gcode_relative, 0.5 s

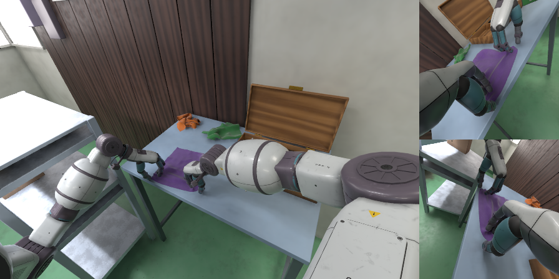R 650 174 872, -1 0 -100, 27 96 0, 30, tips 21 33 153, 30 83 154, 6 83 154. L 612 395 873, 1 -1 -100, -85 53 -1, 27, tips 21 -34 153, 30 -81 154, 6 -82 155. Base. Camera 239 -205 1554, 65 45 -61, 52 -85 -8

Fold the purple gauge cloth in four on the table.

T1 G91 G1 X0.0 Y0.0 Z-3.0 A0.0 B0.0 C0.0 S30.4
T2 G91 G1 X-0.2 Y0.0 Z-6.0 A0.0 B0.0 C0.0 S27.3
